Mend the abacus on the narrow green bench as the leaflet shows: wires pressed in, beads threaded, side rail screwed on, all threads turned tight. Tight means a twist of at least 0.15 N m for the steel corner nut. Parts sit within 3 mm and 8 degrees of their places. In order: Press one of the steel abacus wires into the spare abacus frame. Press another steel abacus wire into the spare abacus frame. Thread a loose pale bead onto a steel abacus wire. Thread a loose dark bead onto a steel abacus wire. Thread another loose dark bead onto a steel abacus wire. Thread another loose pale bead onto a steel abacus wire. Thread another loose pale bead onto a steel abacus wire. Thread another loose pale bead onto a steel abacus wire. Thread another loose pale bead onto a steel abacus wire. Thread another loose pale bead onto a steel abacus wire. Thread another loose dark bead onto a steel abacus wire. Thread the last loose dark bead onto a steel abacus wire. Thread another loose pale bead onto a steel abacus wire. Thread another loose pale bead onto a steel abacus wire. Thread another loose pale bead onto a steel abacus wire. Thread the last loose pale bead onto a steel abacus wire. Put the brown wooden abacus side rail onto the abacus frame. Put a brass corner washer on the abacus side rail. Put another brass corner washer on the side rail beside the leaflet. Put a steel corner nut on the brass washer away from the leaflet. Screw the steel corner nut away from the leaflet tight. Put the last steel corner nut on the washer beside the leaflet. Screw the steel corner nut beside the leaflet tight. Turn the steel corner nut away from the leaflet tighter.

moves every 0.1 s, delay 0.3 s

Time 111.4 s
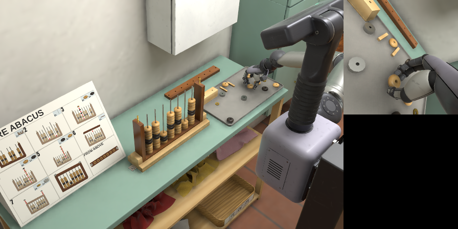C542 R588763598500600500431500572022t512521604i520557605m505556605r491534552e651694529

R468464471
R464463467
R462462465
R461461465
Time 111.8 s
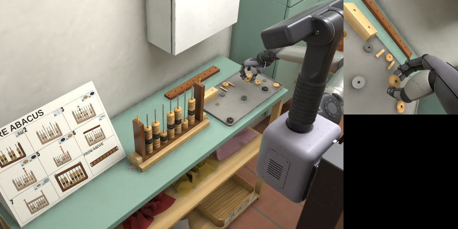C542 R580751591500600500431500572022t512522604i520557605m505556605r491535550e653694527

R461461465
R462462465e484481509
R462462465e481478509
R462462464e478476509
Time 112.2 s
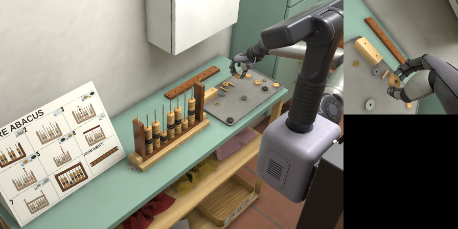C542 R567737579500600501431500572022t512522604i520557605m505556605r491535549e650689529

R462462465
R462462464
R462462465
R461463464
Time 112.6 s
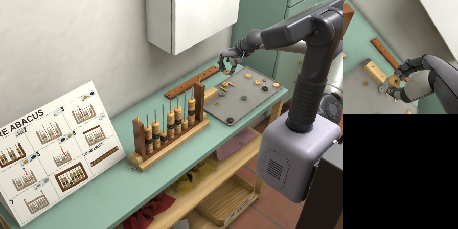C542 R553723567500600501431500572022t512522604i520557605m505556605r491535549e643681532

R460466464
R459474462e462471499
R459484462
R459499462
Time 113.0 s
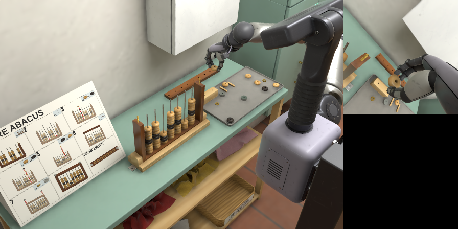C542 R539711555500600500431500572022t512522604i520557605m505556605r491535549e631668533

R460510463
R464519467
R471521472e465496499
R480518481
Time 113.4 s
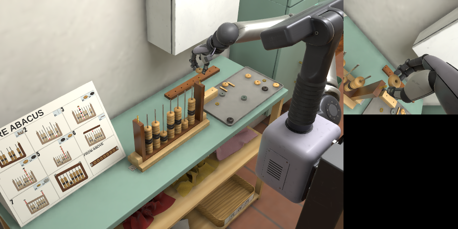C542 R524708541500600500431500572022t512522604i520557605m505556605r491535549e616660532

R487512487
R493506493
hold
hold
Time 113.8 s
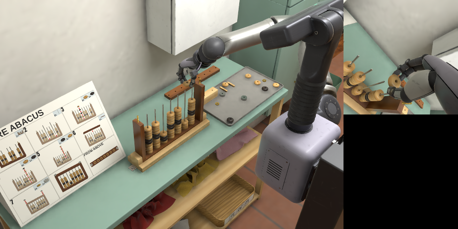C542 R516715534500600500431500572022t512522604i520557605m505556605r491535549e606658532

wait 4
R501499499
hold
hold
R500500499
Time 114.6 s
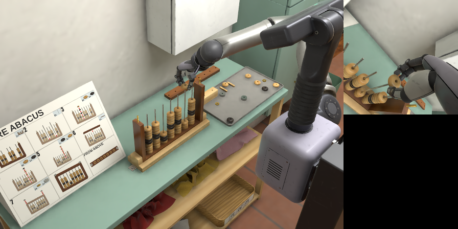C542 R515715533500600500431500572022t512522604i520557605m505556605r491535549e605658532

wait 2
R500503498
R500505498
R500507498
R500508498
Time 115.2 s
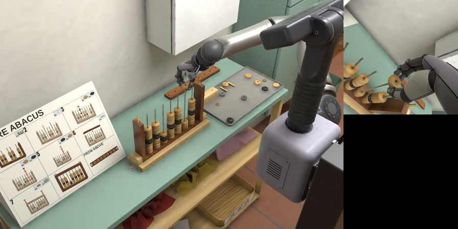C542 R515716533500600500431500572022t512522604i520557605m505556605r491535549e605659532

R500508498
R500508499
R499508499
R499509499
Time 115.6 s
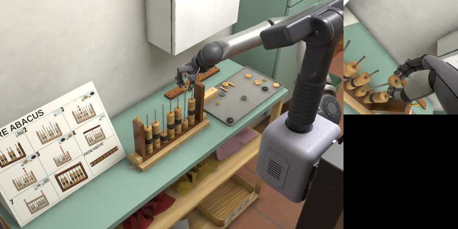C542 R516718533500600500431500572022t512522604i520557605m505556605r491535549e605659533

R499510499
R500511499t500504500
R500509499t500501500i500499500m500499500
Rt500499500i500501500m500501500
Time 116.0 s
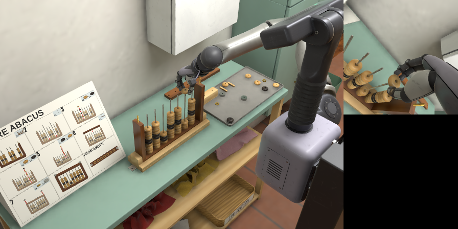C542 R515722533500600500431500572022t512522604i520557605m505556605r491535549e604660533

R500496498t500498500i500502500m500502500
R500488498t500497500i500504500m500504500
R501479500t500496500i500505500m500505500
R503473503t500496500m500505500r500499503e510496498
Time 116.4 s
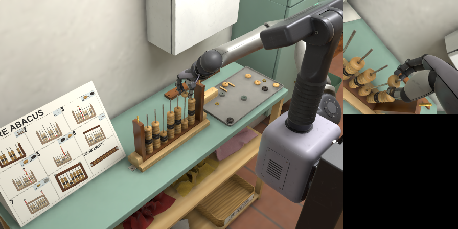C542 R515725533500600500431500572024t512520605i520558605m505557605r491535549e603661533

R509476509500499500500r500499504
R517482516500497500500i500501500r500499505
R527491525500495499500m500501500
R535496534500494500500
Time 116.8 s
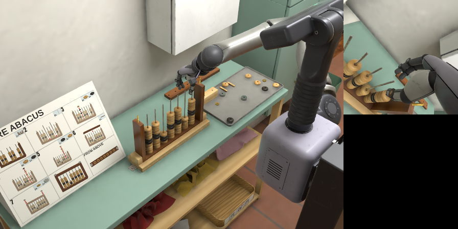C542 R516717534500600500430500572033t512517605i520563605m505562605r491534551e607659532

R542500540500493500500r500500501e550526506
R546504543500492500500e552531504
R548509542500492499500e551536501
R549514540500492499500e548535496
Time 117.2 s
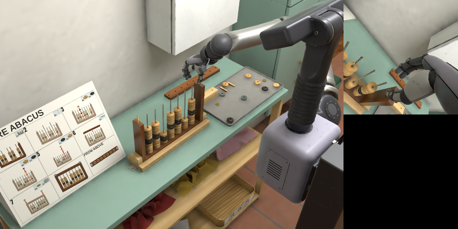C542 R526714543500600500426500568035t512516605i520563605m505563605r491534555e622664534

R549521537500492500500e543537493
R548525535500492500500e540536490
R548531533501492500500
R547533531501492499500
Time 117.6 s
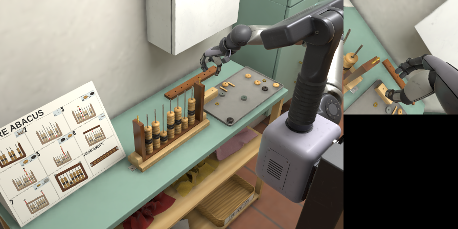C542 R544718559500600500420500560035t512516605i520563605m505563605r491534555e639677533

R547535530500492499500
R547535530500492499500
R547535530500491500500
R547535530501491500500
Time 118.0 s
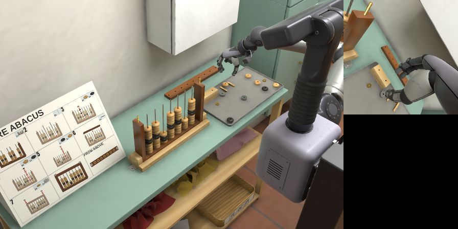C542 R561729571500600500414500552035t512516605i520563605m505563605r491534555e651690529

R546535530501492500500
R547535530500492499500
R547535530500492499500
R546534529501492499500
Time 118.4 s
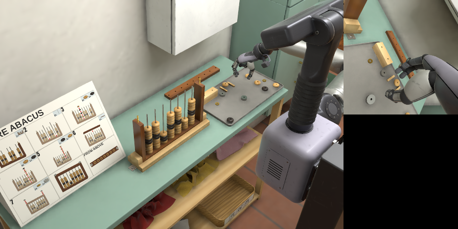C542 R578742581500600500409500542035t512516605i520563605m505563605r491534555e656697524

R541531526501493500500
R535526522501493500500
R526518517
R517511511501497499500
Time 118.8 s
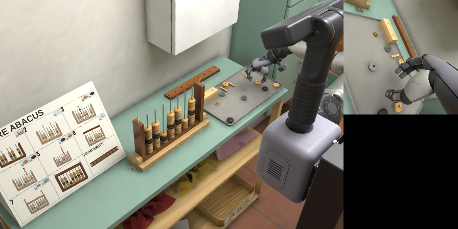C542 R595754592500600499406500533035t512516605i520563605m505563605r491534555e655697525

R508505505
hold
hold
hold
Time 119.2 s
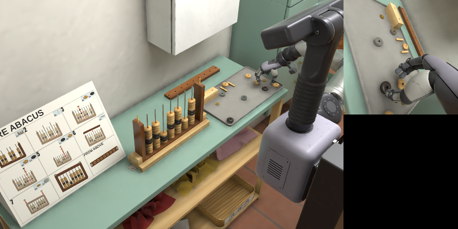C542 R604761598500600500404500528035t512516605i520563605m505563605r491534555e652695528

R499503499
R499507500
R499513500
R498517500
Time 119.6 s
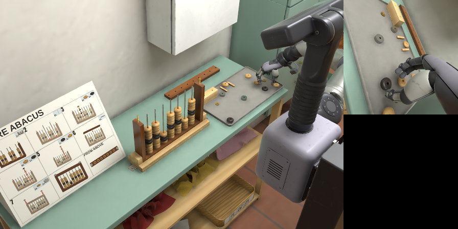C542 R605762598500600500404500528035t512516605i520563605m505563605r491534555e652695528

R498516500
R499512499
R500506499
hold
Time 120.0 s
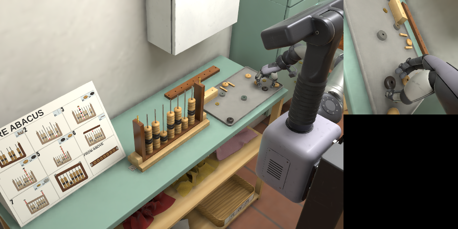C542 R604767598500600500404501528035t512516605i520563605m505563605r491534555e649694530

hold
Rt500505500i500496500m500496500
R499500499m500495500
Rt500506500i500496500
Rt500505500i500496500m500495500
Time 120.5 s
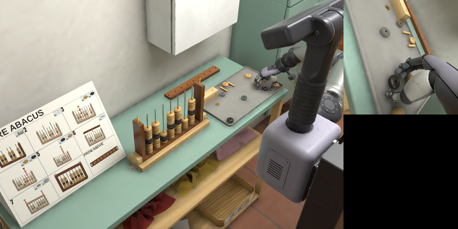C542 R604769598500600500404500528035t512516605i520563605m505563605r491534555e648694531

Rt501504499i500499500m500499500
Rt501507499i499498500m500498500r500500498
Rt501507498i499498499m500498499
Ri500497500r500500497
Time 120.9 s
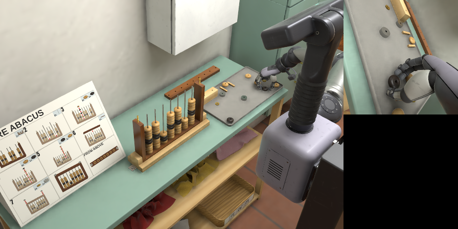C542 R604769598501600500404501528026t512519605i520558605m505557605r491534555e648694531

R500499499
R500494499i500497500r500500498
R499488498r500501498
R497477497t500503500
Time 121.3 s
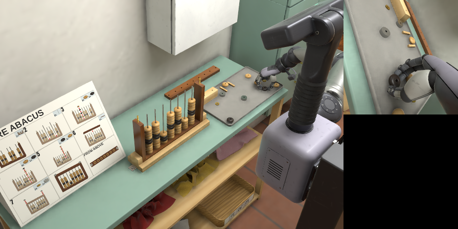C542 R604769598500600500404500528021t513523604i520557605m505556605r491534553e648694531

R495469495
R488466489500501500500i500498499
R481468481500503500500
R471469473500505500500m500499500
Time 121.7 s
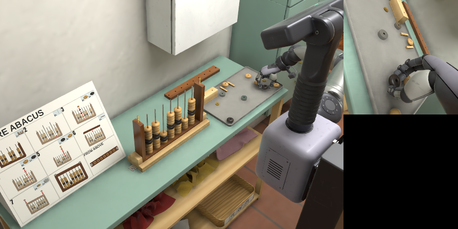C542 R604763598500600500404500528022t513522604i520557605m505556605r491535550e651694529

R465468466500507500500
R460467462500508500500t500505499i499497500
R458467461500508500500m500498500
R458467460500508501500
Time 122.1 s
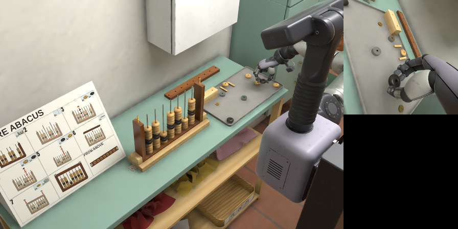C542 R596753591500600500405500532022t513522604i520557605m505556605r491535550e658699523

R458467460500508501500i500496499
R458467460500508500500t501505499r500500499
R457467460499508500500
R457468460499508500500
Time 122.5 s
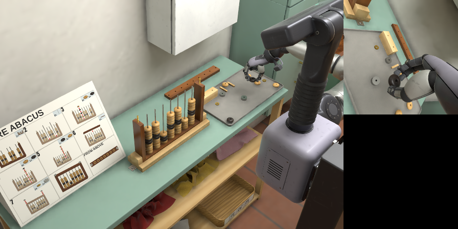C542 R582741578500600501409500541021t512523604i520557605m505556605r491535550e659701521

R458467460499509501500
R458467460500509500500
R458467460500508500500
R457469460500508500500
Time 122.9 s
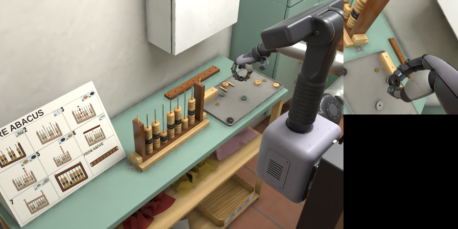C542 R567730564501600500413500550021t512523604i520557605m505556605r491535549e655693526

R455471461500508501500e461459514
R451476463500508501500
R447482466499508501500
R443491470499508500500
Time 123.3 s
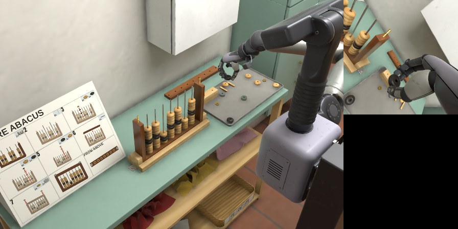C542 R551718550501600500419500559021t512523604i520557605m505556605r491535549e643679532

R442498474500508500500
R446504479500507500500
R453507484500506501500e447488497
R466507490500504501500
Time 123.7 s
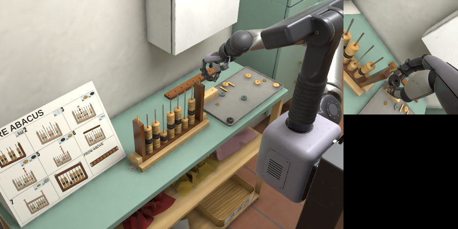C542 R530713537501600500426501567021t512523604i520557605m505556605r491535549e622664534

R478505494
R489502497i499497499
Rt501504499r500500501
hold
